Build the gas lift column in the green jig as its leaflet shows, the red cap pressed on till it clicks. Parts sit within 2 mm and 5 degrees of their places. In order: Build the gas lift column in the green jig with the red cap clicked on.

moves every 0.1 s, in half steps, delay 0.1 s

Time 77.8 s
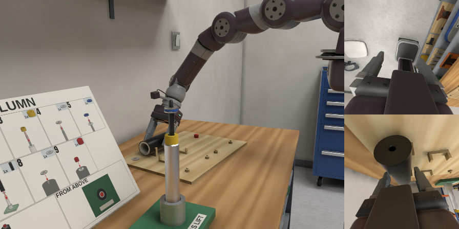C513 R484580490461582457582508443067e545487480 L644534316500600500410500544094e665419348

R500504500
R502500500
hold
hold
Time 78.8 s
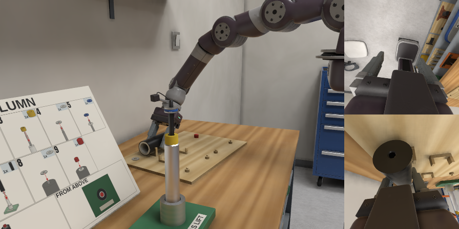C513 R484582491461582457581508443052e545489480 L644534316500600500410500544094e665419348

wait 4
R502498500500500500516
hold
hold
R502496498
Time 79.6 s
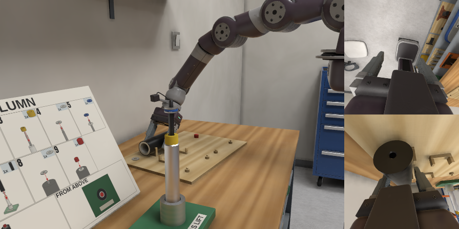C513 R484582491462582457581508443068e545490480 L644534316500600500410500544094e665419348

hold
hold
hold
R502482498
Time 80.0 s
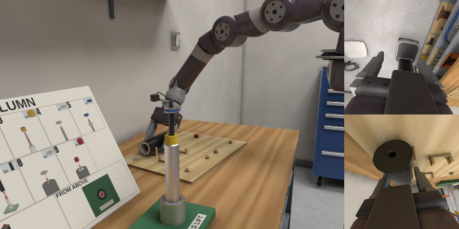C513 R484582491462582457581508443068e545489480 L644534316500600500410500544094e665419348

R504462498500500502500
R508444495503500506500
R511434493505500508500
R509444493507500507500
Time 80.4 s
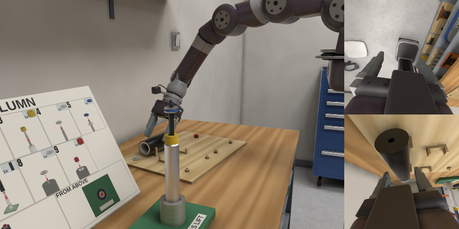C513 R485573490459581459581512442068e545481480 L644534316500600500410500544094e665419348

R507462493507500507500
R506482495
hold
hold
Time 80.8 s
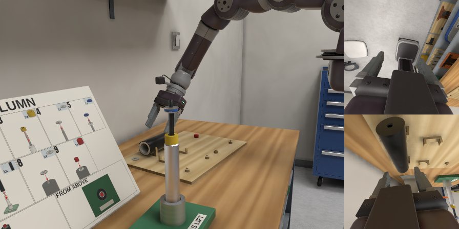C513 R486567489455581462580517443068e546470480 L644534316500600500410500544094e665419348

hold
hold
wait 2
R500514502500500502500
R498530504
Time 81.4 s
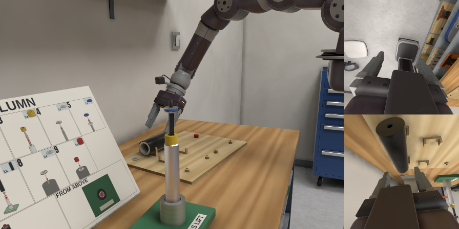C513 R486567489456581462580517443068e546470480 L644534316500600500410500544094e665419348

R497544506
R495550507500498500500
R496542504
R498528502502500502500
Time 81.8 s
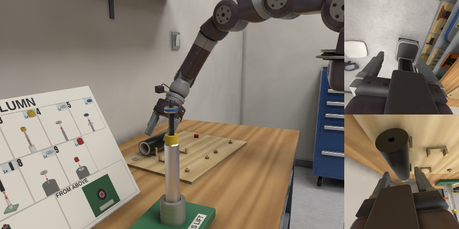C513 R485574490456581461581517443068e545479481 L644534316500600500410500544094e665419348

R500514502
hold
hold
R502498500500500500460
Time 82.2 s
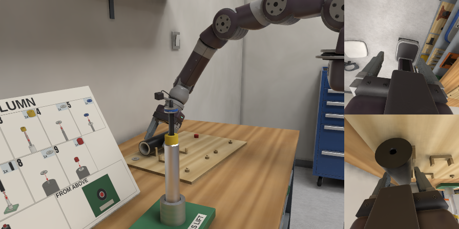C513 R484580491455581461581518444068e545484481 L644534316500600500410500544094e665419348

R500498500500500500460
R500498500500500500460
R500498498500500500490
R500498498500500500490
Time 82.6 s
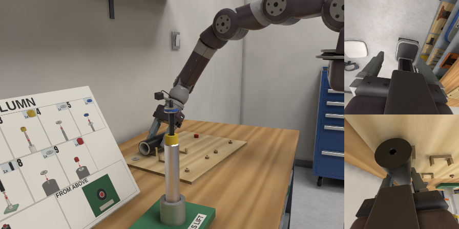C513 R484580491456581461581517444049e545484481 L644534316500600500410500544094e665419348

R502498500500500500490
hold
hold
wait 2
R502480498
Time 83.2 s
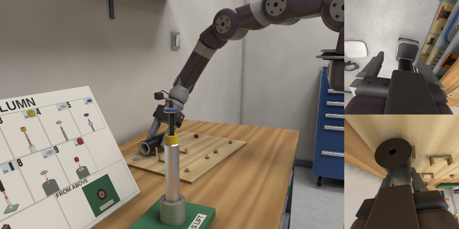C513 R484580491456581461581517444049e545484481 L644534316500600500410500544094e665419348

R502460498
R500432498502498502500
R503414494504496500500
R508418479512486497500
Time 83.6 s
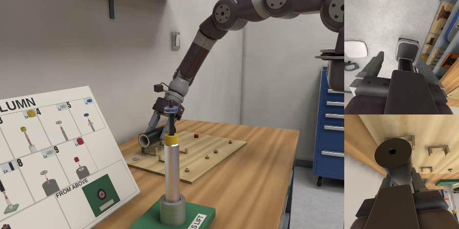C513 R484571491456581462581518444049e545477480 L644534316500600500410500544094e665419348

R512440465519478494500
R512460461523474492500
R510468461525472491500
R510472461523470494500
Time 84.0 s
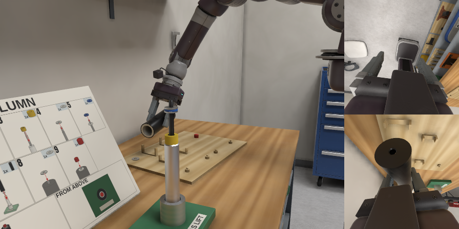C513 R486560484466589469590521461049e544460474 L644534316500600500410500544094e665419348

R512472461524470496500
R512470461524470497500
R510470461524470497500
R510472461524470499500
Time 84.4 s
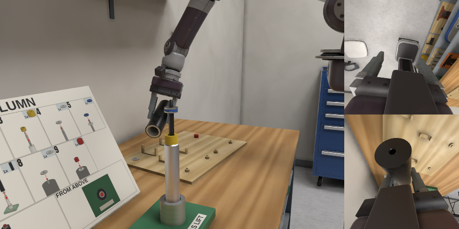C513 R488556476474595480596523485049e542450465 L644534316500600500410500544094e665419348

R508472463522468502500
R508472463522468502500
R508472463520468502500
R508472463520468502500
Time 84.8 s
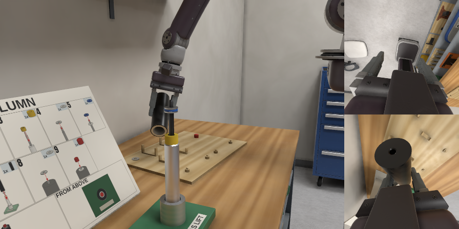C513 R490551468478597491597523511049e542442456 L644534316500600500410500544094e665419348

R508472463521468504500
R508472461519468506500
R508472461517466506500
R506472461517466506500
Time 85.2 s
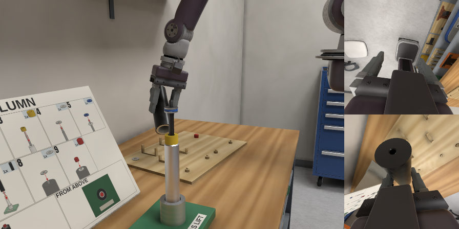C513 R491546460475597501590523538049e544435447 L644534316500600500410500544094e665419348

R506472461517468508500
R506472461515466508500
R506470459513466509500
R506470459513466511500
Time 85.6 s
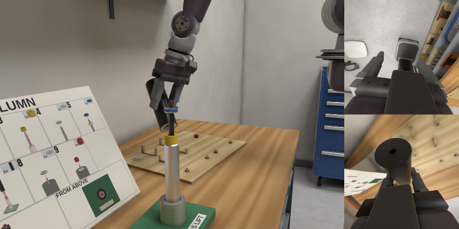C513 R491541451469595506576521562049e547429440 L644534315500600500410500544094e665419348

R506470457513466513500
R506470457511466513500
R507470455511466511500
R507470453509466513500
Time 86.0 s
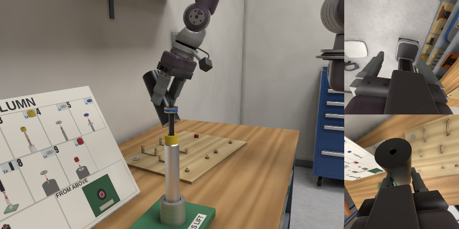C513 R492535442459591506556520580049e551425434 L644534315500600500410500544094e665419348

R505470451509466513500
R507470451507466513500
R507470451508466515500
R507470451508466517500
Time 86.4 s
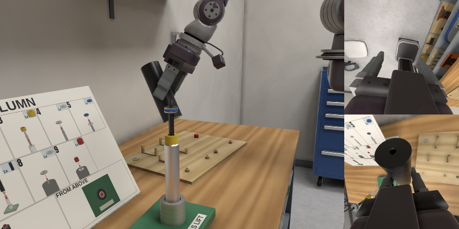C513 R493530432449586501532518593049e556420430 L644534315500600500410500544094e665419348

R507470451508466517500
R507468451506466517500
R507468451506466517500
R507468451506466517500
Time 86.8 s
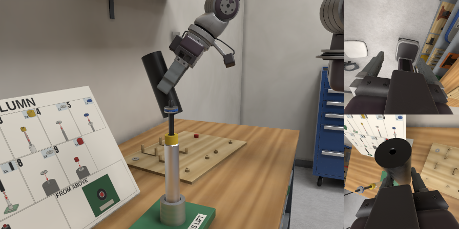C513 R493524421440579492505514599049e561418427 L644534315500600500410500544094e665419348

R507468451504466520500e509488491 Le500500502
R509466449502468520500
R509466449502468520500
R508464447502466522500
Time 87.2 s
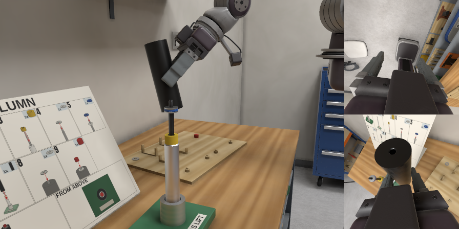C513 R494518410433571479480509597049e564415425 L644534316500600500410500544094e665419348

R510466447502468522500
R509468451502470520500
R508472459500474518500
R507476469499480514500
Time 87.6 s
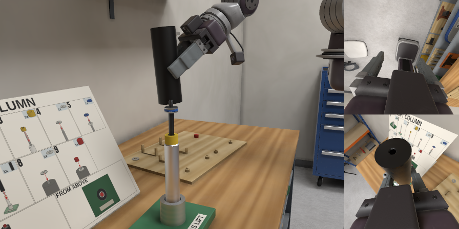C513 R496512399429562465457502590049e566414423 L644534315500600500410500544094e665419348

R506482479499488510500
R503488492498494504500
hold
hold
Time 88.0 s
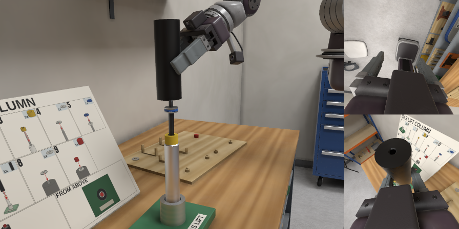C513 R496509395429558459449500586049e567414423 L644534315500600500410500544094e665419348

hold
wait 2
R506496503500500502500
hold
hold
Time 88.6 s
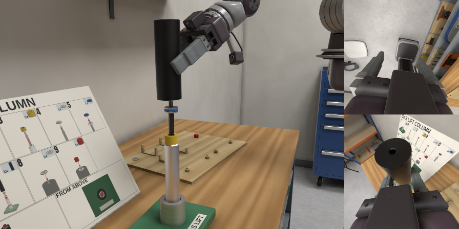C513 R496509396429557459450500586049e567414423 L644534315500600500410500544094e665419348

R504494502
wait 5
R503482492
R506470477500500502500
R507472455
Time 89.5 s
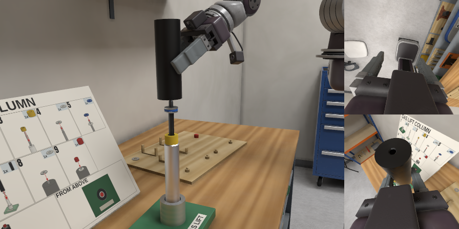C513 R496508395429557459450500586049e568413423 L644534315500600500410500544094e665419348

R510484441
R508494445
R508500461
R504508481
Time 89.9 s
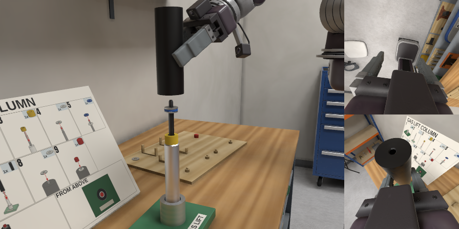C513 R497505384429557459450499587049e571412417 L644535315500600500410500544094e665419348

R504514498
R504520504
R504524504500500502500
R504524502
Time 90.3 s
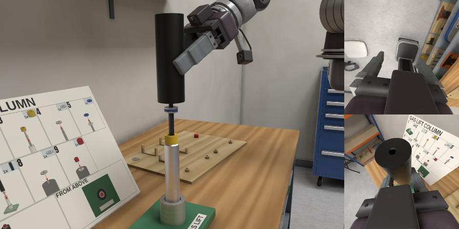C513 R497509382429557459450499586049e568414415 L644534316500600500410500544094e665419348

R504526500
R504534502
R504542504
R504546504
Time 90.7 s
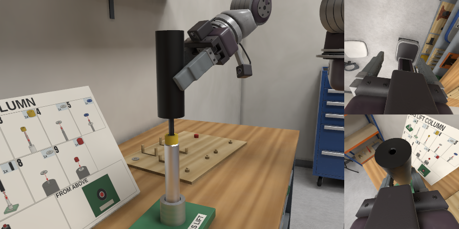C513 R497516381429557459450499586049e563419413 L644534315500600500410500544094e665419348

R504544502
R506540501
R506538501
R506542501
